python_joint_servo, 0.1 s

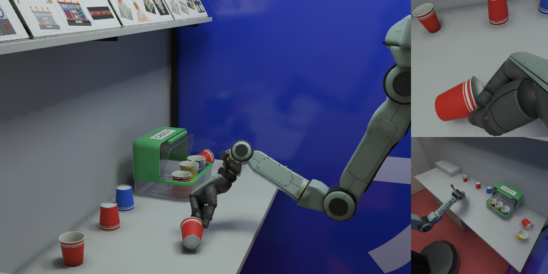R joints -7 16 100 32 -90 29, 593 236 65, -32 64 -70, 94 11 -33, 0, tips 19 47 148, 22 62 150, 8 53 86, -13 49 77. Torso joints 652. Base. Camera -158 1530 742, 48 -84 -26, -87 -50 1
arm.servo_j([-0.128, 0.282, 1.748, 0.563, -1.568, 0.513])
arm.gripper.move(0.000)
arm.move_thumb(0.019, 0.047, 0.148)
arm.move_index(0.022, 0.062, 0.150)
arm.move_middle(0.008, 0.053, 0.086)
arm.move_ring(-0.013, 0.049, 0.077)
torso.move(0.652)
base.move(0.000, 0.000, 0.000)

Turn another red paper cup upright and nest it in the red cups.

arm.servo_j([-0.154, 0.296, 1.861, 0.412, -1.626, 0.536])
arm.move_thumb(0.020, 0.056, 0.145)
arm.move_index(0.024, 0.052, 0.147)
arm.move_middle(0.008, 0.053, 0.082)
arm.move_ring(-0.013, 0.049, 0.074)
